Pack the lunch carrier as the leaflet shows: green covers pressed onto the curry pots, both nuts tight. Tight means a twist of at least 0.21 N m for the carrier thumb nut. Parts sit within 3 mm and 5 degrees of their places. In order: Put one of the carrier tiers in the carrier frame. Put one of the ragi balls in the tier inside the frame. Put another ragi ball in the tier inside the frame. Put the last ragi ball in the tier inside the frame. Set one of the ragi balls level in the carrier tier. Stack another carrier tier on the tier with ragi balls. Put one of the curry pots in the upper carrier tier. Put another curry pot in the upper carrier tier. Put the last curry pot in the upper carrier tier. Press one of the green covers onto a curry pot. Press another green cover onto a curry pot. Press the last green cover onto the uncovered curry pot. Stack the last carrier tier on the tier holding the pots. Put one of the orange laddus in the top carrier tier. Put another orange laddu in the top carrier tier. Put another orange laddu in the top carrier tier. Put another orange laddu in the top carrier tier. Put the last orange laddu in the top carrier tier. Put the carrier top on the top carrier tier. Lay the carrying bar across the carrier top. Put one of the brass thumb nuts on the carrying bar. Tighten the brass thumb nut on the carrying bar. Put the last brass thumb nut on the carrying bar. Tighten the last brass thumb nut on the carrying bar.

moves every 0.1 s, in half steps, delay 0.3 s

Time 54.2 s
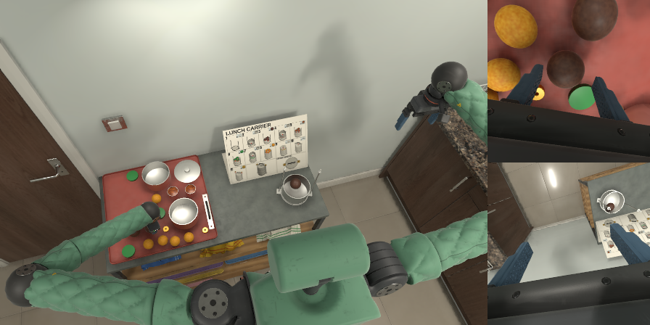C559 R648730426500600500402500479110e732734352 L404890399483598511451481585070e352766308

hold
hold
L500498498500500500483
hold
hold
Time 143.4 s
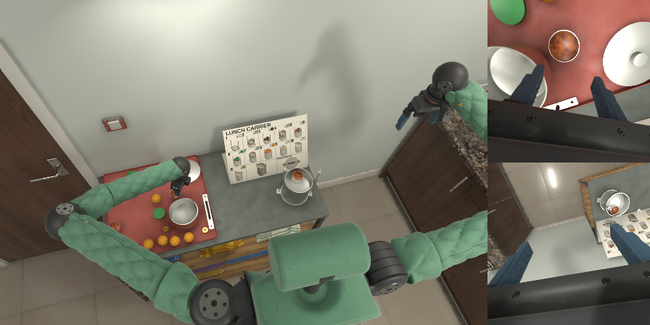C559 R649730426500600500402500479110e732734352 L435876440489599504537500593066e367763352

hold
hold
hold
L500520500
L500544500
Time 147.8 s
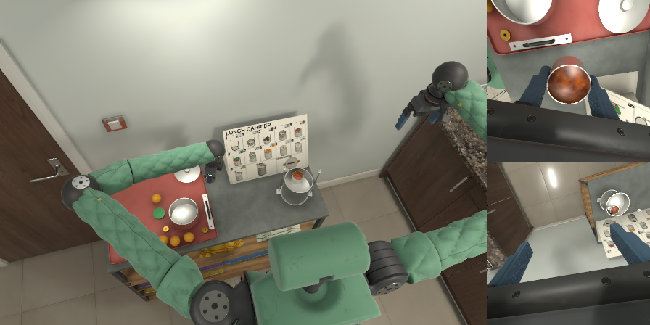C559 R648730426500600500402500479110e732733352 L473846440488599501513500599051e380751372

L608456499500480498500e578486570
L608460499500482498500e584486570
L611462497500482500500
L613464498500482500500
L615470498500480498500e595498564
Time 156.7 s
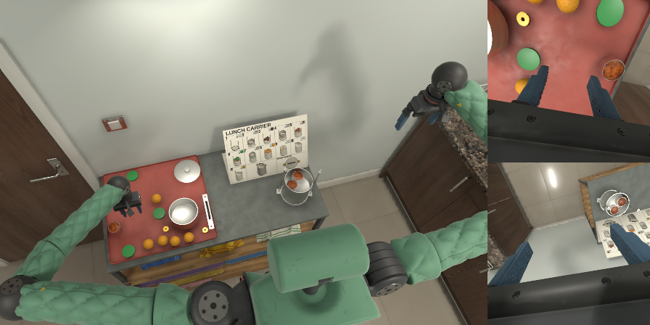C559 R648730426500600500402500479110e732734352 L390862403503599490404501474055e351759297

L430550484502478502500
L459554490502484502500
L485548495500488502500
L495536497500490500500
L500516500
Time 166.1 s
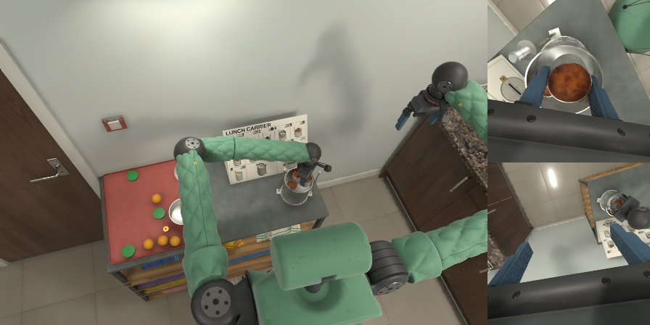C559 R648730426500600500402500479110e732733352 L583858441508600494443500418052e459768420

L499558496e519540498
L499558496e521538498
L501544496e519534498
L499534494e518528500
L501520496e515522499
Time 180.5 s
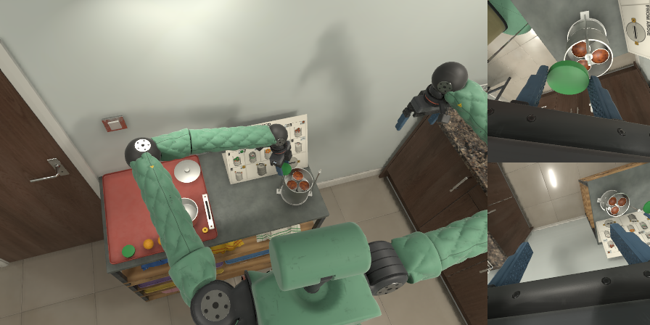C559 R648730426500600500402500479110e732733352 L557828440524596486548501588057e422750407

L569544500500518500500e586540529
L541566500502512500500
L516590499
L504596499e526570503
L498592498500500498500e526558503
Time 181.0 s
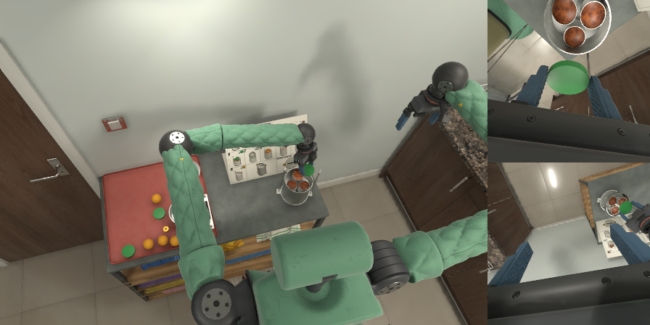C559 R649730426500600500402500479110e732733352 L581835442521596482565501576057e448755418

L499570496e524544503
L501552496
L500526498
hold
hold
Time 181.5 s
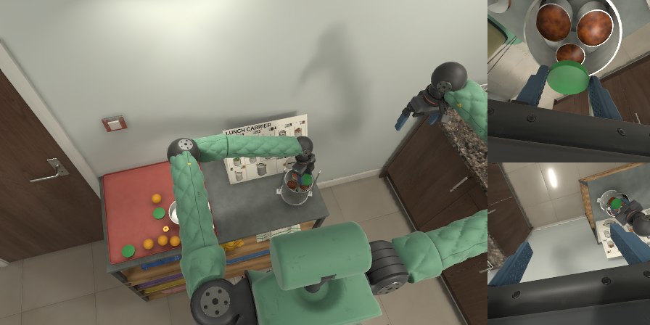C559 R648730426500600500402500479110e732733352 L582857442521596481566500575057e453768419

hold
hold
hold
L497496495
hold
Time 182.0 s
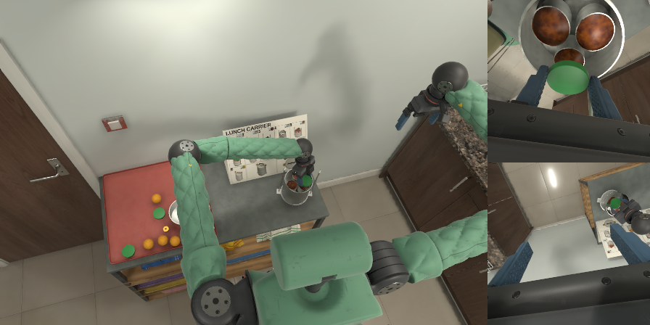C559 R648730426500600500402500479110e732733352 L582859442521596482566500575057e453770418

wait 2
L498510498
L498524498
L501540496
L503546496
L501540496
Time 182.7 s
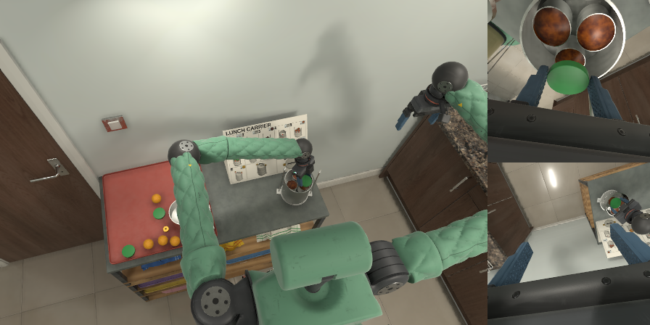C559 R648730426500600500402500479110e732733352 L582860442521596482566500575057e453771418

L499526496e520516502
L498514498e516510501
L498506498
hold
L496504497
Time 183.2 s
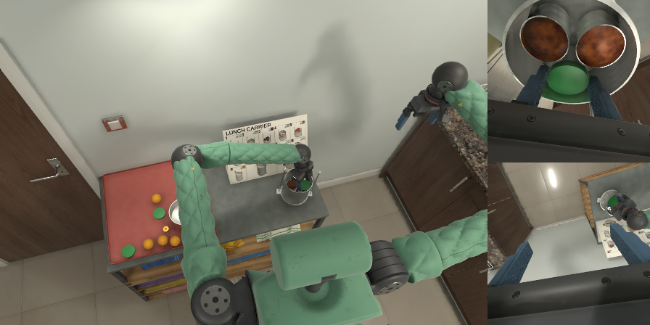C559 R648730426500600500402500479110e732733352 L583870441521596481566500575057e455777418

hold
hold
L498502498502500502514
L498498498502500502503
L496498497500500500500
hold
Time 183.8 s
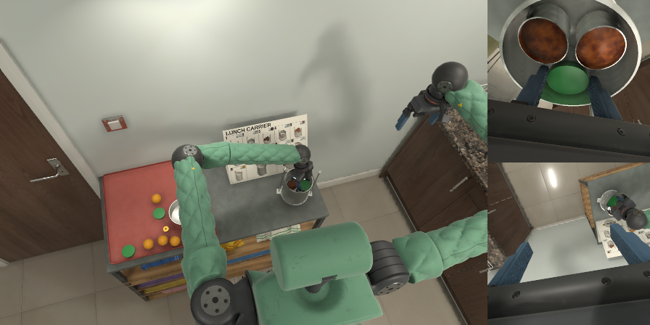C559 R648730426500600500402500479110e732732352 L583871441521596482566500575057e455777418

hold
L499494496
hold
hold
hold
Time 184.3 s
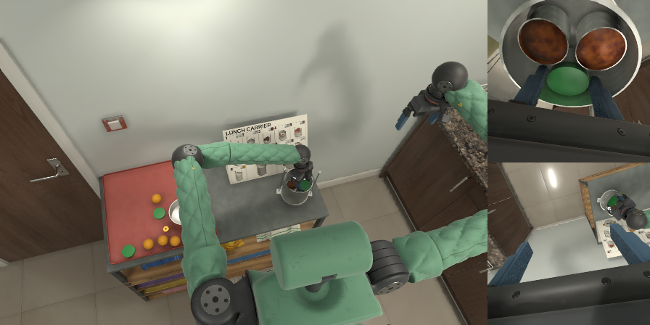C559 R648730426500600500402500479110e732732352 L583871441521596481566500575060e455777418

hold
L498488498
L498476498
L498456498
L498438498
L495410497e499452506
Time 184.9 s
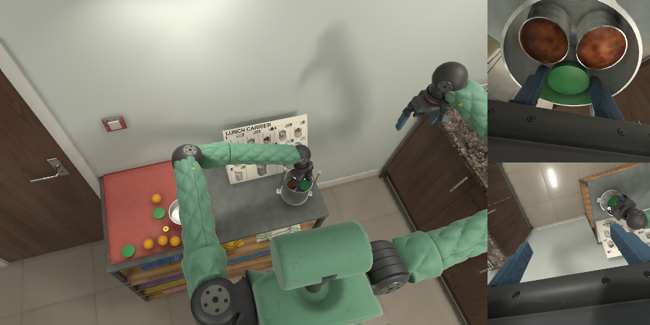C559 R648730426500600500402500479110e732732352 L583870441521596482566500575060e455777418

L489392496
L477382493
L459394490e465446493
L431410488502496502500
L407438486503492505500
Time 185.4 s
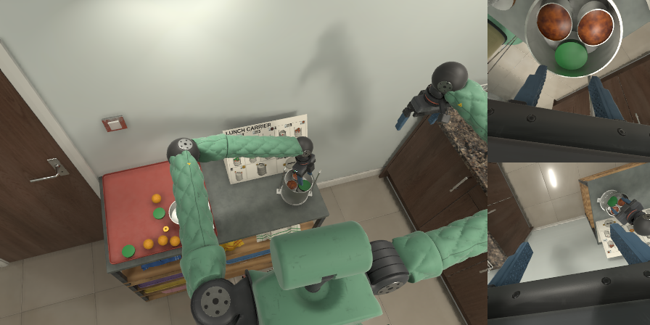C559 R648730426500600500402500479110e732733352 L582852441521596482566500575060e452766418

L389468482505492505500e416474469
L383490483505492505500e416482463
L380504480503492507500e412486458
L382514481503492507500e417500457
L383506485505492507500e420494453
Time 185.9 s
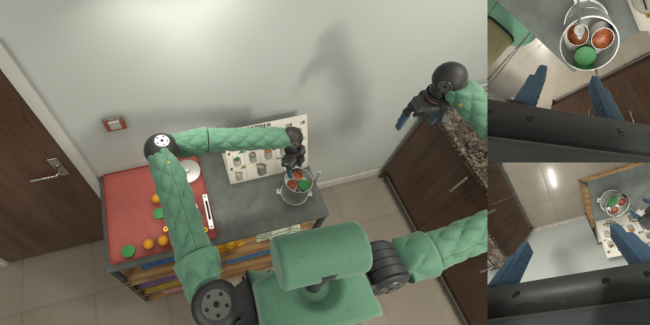C559 R648730426500600500402500479110e732732352 L566834439520597485563500577060e433753413

L383516483503492507500e420496450
L380524480503490507500e423506446
L382518481503490507500e422504442
L382520481505492507500e426502440
L383526481505492507500e430506439
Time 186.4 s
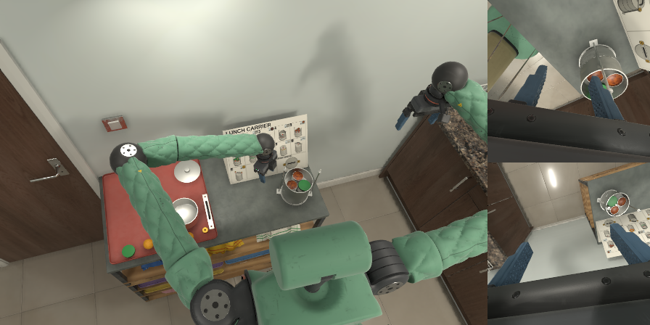C559 R648730426500600500402500479110e732733352 L533837434515598490557500582060e409749399

L385526483505492507500e435504438
L385530483503492507500e439508437
L385532481503492507500e443510436
L387530484503492507500
L385532483502492509500
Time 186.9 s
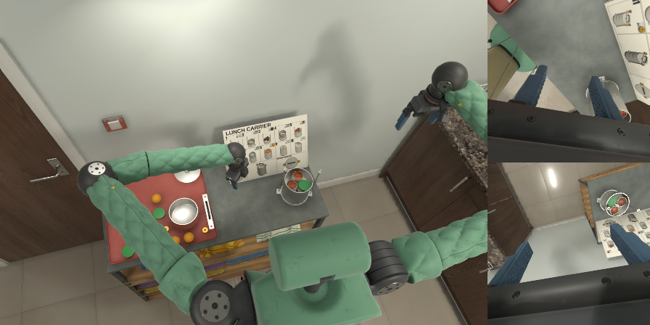C559 R648730426500600500402500479110e732733352 L503843430510599495550499587060e388749382

L383534481502490509500e452512433
L385534481505490507500e453510429
L387532482505492507500e457510430
L383534481503492507500e459512429
L387532482502492509500e466508436
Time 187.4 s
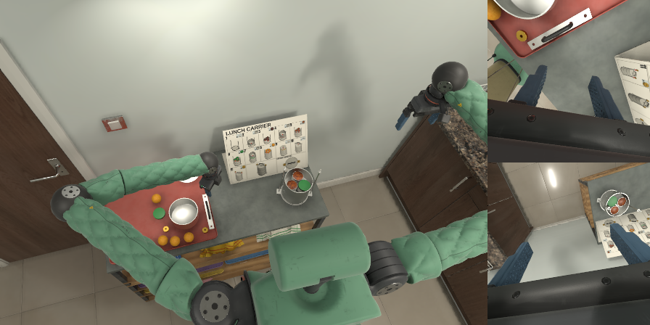C559 R648730426500600500402500479110e732734352 L474852426504600497543500590060e373752362

L383534481502492509500e468512435
L383534483502490509500e470510435
L381534483503490507500e472514435
L387534482503492507500e479512443
L392542481503492507500e483516450
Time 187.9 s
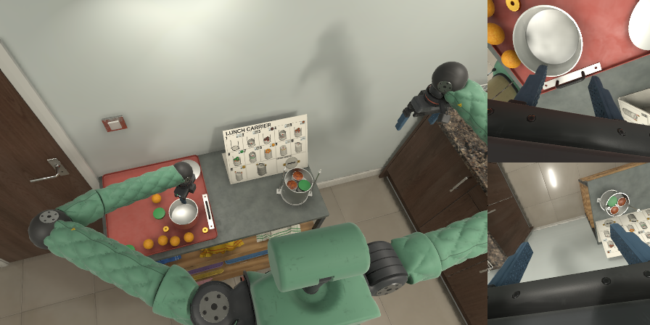C559 R648730426500600500402500479110e732734352 L445861422499600500537500593060e362754342

L402552482502492509500e489518465
L425560489503492507500e496522487
L454560495503494507500e502520509
L476554495e507516524
L492538498501498504500e507516524
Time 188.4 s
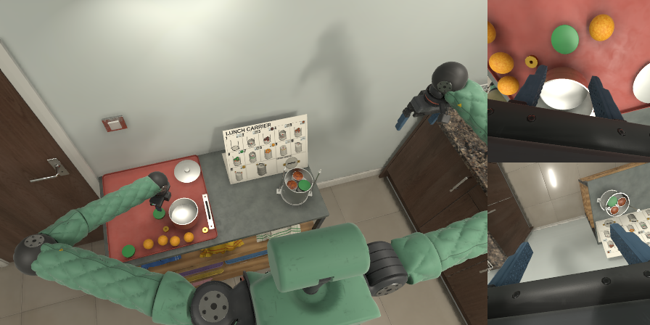C559 R648730426500600500402500479110e732734352 L419870418493600502530500595060e356758325

L498518498502498502500e506508520
Le504508511
hold
L501498496
L500502498500500500512
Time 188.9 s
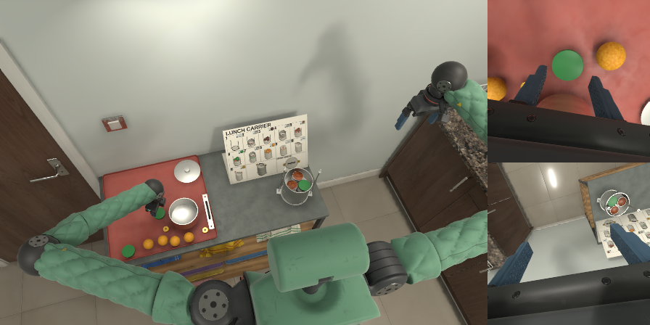C559 R648730426500600500402500479110e732734352 L410884417489599503526500597060e356761327

L500522498
L498544498
L498556498
L498556498e513522535
L500542498
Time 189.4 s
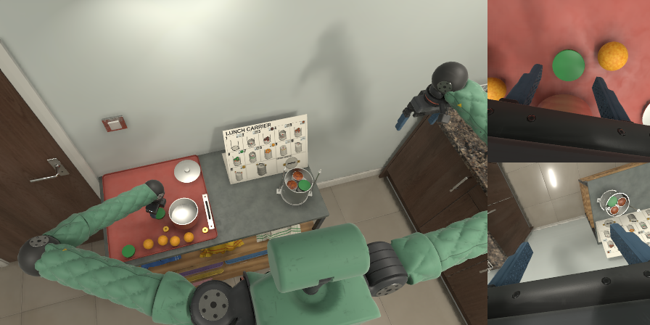C559 R648730426500600500402500479110e732734352 L410885417489599503526500597071e356762328

L498526498
L501510496
hold
hold
hold
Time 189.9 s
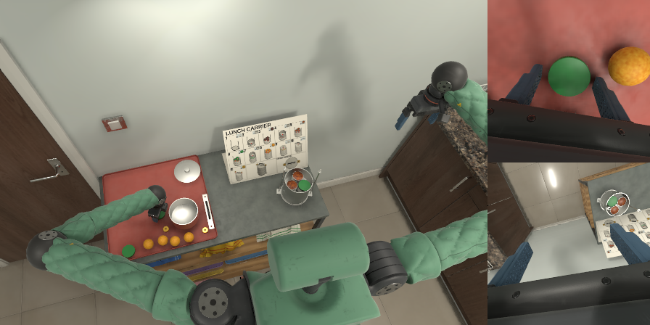C559 R648730426500600500402500479110e732734352 L410898417489599503526500597072e358767332

hold
hold
L500500500
hold
hold
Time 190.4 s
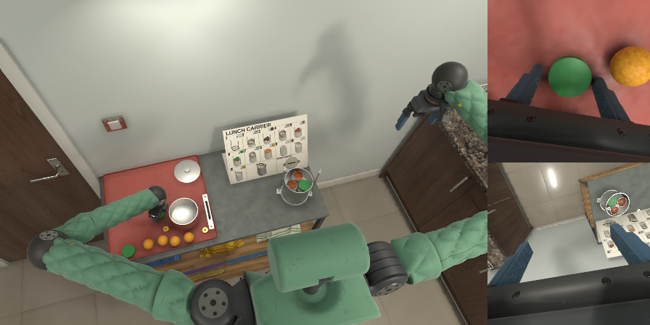C559 R648730426500600500402500479110e732734352 L410899417489599503526500597072e358767333

hold
L500498498500500500477
hold
hold
L498498498
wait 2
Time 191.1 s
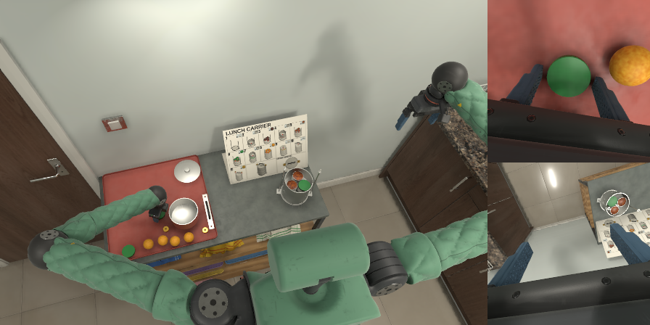C559 R648730426500600500402500479110e732734352 L410899417489599503526500597059e359767333

L498490498
L498476498
L500458498
L503438496
L507416497500496500500e491468482
L513398498500492500500e493462484
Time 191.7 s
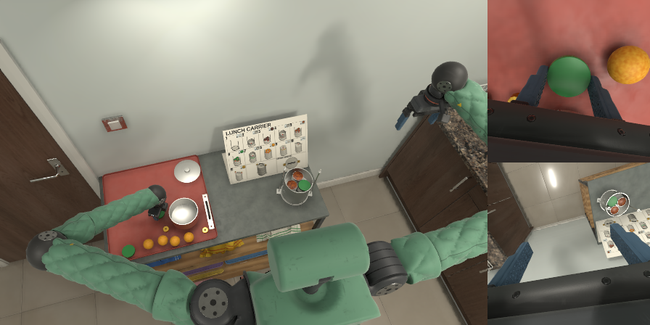C559 R648730426500600500402500479110e732734352 L410896417489599503526500597057e358767332

L526388503500488500500e497460495
L540390504500486500500
L556400507498488500500
L569408510498488500500
L585418513500488500500e519474557
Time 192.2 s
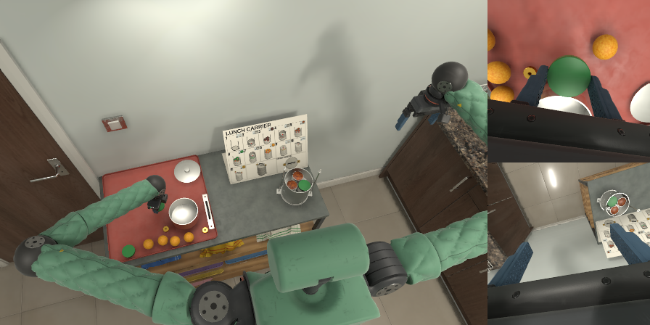C559 R648730426500600500402500479110e732734352 L414873418488599503520499598057e356758326

L593436512500486500500e525478570
L603448514500486498500e531480582
L609460514498486498500e537484591
L609472514500488500500e544490596
L611478514500488500500e553494602
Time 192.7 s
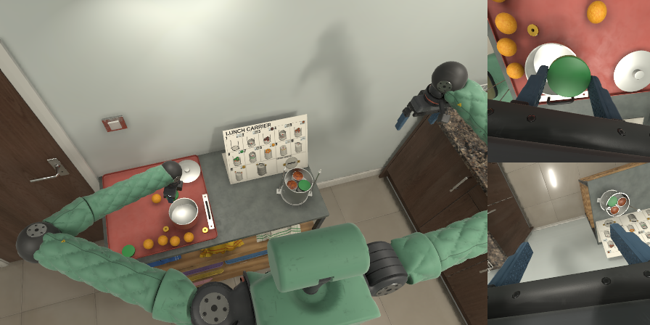C559 R648730426500600500402500479110e732734352 L435852421488599501508500600057e358751334

L615478515500488500500e557496603
L611478516500488498500e564498600
L613482514500488498500e566496599
L613480514500488498500
L613478514500486500500
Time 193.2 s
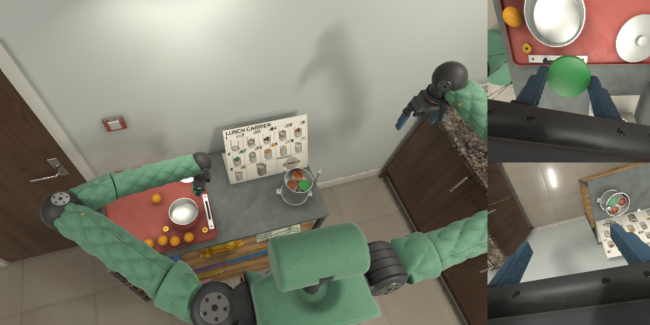C559 R648730426500600500402500479110e732734352 L464845426488599500497500600057e370748357

L609482514500486500500e578500589
L615480517500488498500e584498588
L613480514500488498500
L611480514500488500500
L611484514500486500500e597508576
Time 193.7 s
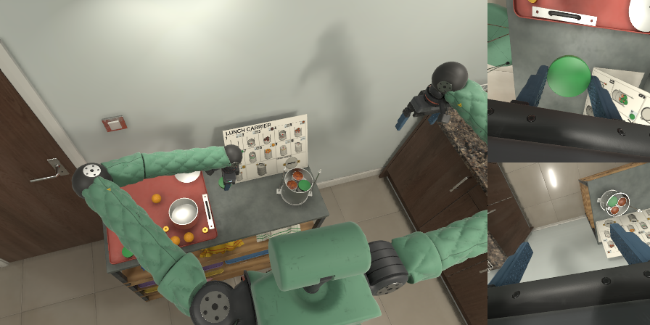C559 R648730426500600500402500479110e732733352 L493841430488599498485500599057e388747381

L613482514500486498500e598504570
L611482514502488498500e597504564
L613482514502488500500e606508564
L615484515500488500500e612508561
L613488514500488498500e606510552
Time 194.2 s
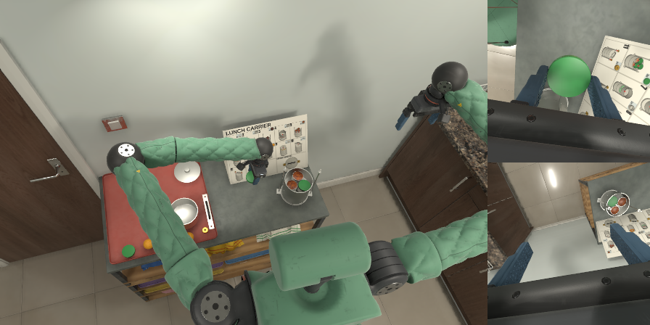C559 R648730426500600500402500479110e732733352 L520837434489599497474500597057e410747400

L611488516500488498500e605510545
L611488514502488498500
L607492513502488500500
L588502509500490500500
L554514507
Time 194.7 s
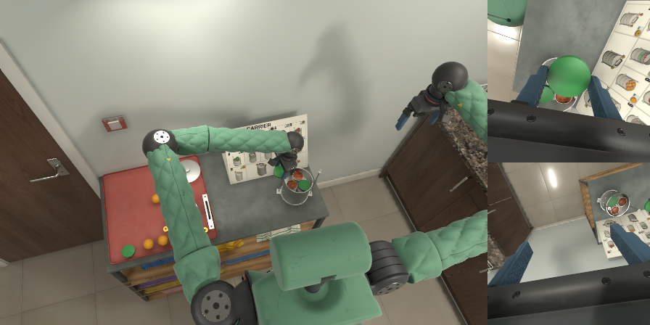C559 R648730426500600500402500479110e732733352 L553834440489599495463500593057e436747413

L524540503e536532511
L508576500e529546510
L503594496
L498594498
L500564500
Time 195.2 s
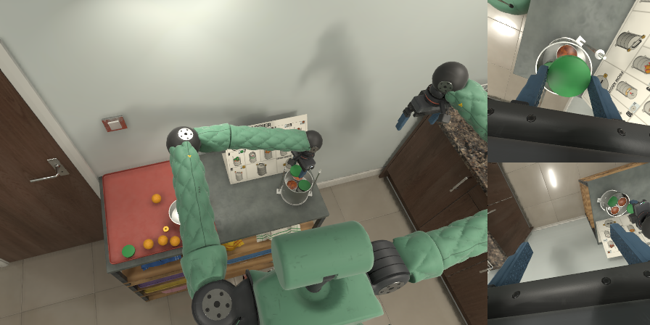C559 R648730426500600500402500479110e732732352 L570839442489599495458500591057e454752419

L499550496
L499530496
hold
hold
hold
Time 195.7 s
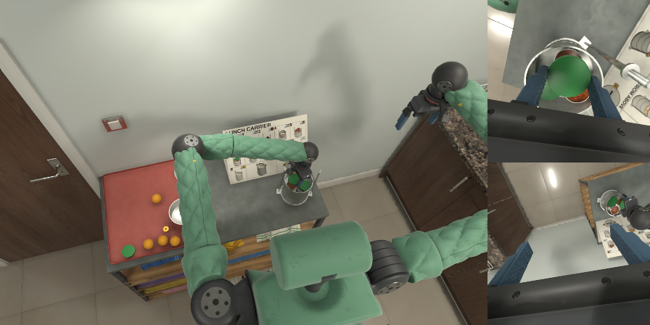C559 R648730426500600500402500479110e732733352 L570859442489599495458500591057e458763420

hold
hold
L500510498
L498524498e514518501
L497540495e516526501
L495546495e516530501
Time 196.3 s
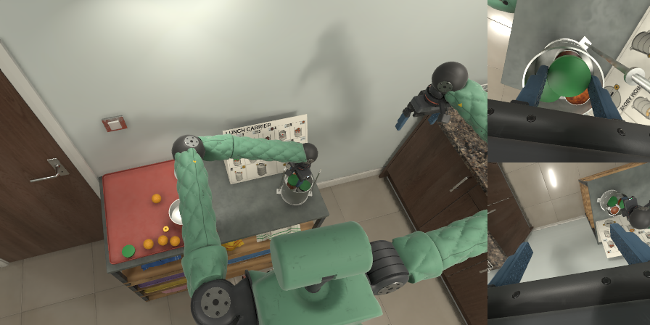C559 R648730426500600500402500479110e732732352 L570860442489599495458500591057e458765420

L495542495
L496522499
L496514497
L498512498
hold
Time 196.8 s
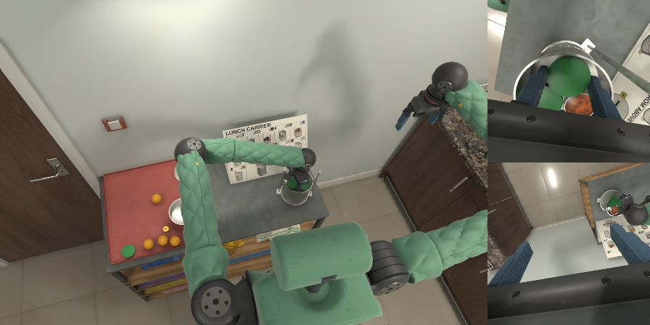C559 R648730426500600500402500479110e732733352 L569870442489599495458500591057e459769420

hold
hold
L498502498500498500514
L498500498500498498503
hold
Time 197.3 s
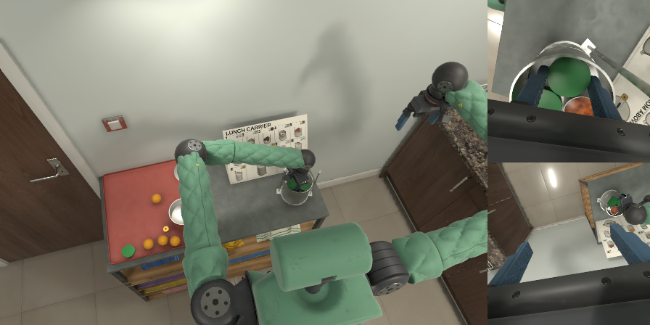C559 R648730426500600500402500479110e732733352 L569871442489599495458500591057e459771420

hold
L499494496
hold
hold
hold
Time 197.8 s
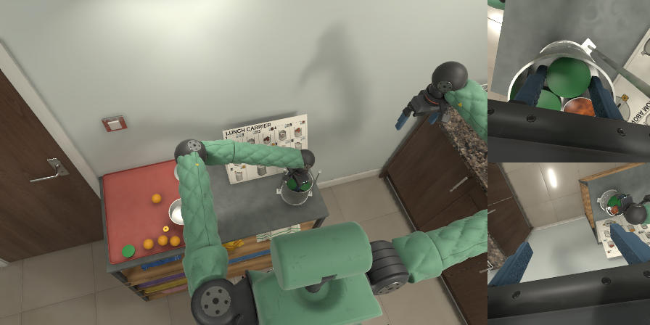C559 R648730426500600500402500479110e732733352 L569872442490599495457500590060e459771420

hold
L498488498
L498476498
L498458498
L496438497
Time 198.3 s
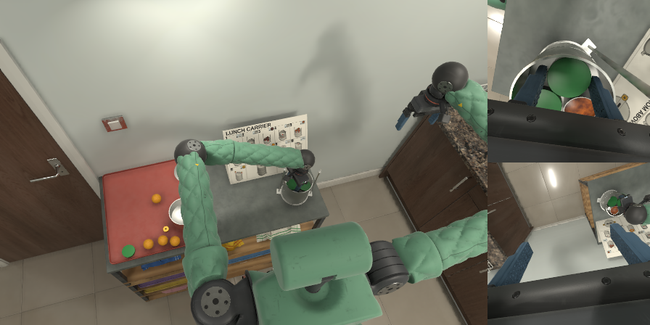C559 R648730426500600500402500479110e732733352 L569871442490599495457500590060e459771420

L496412497e502452502
L499392496e501440504
L501380496e499434504
L497390493
L489404496
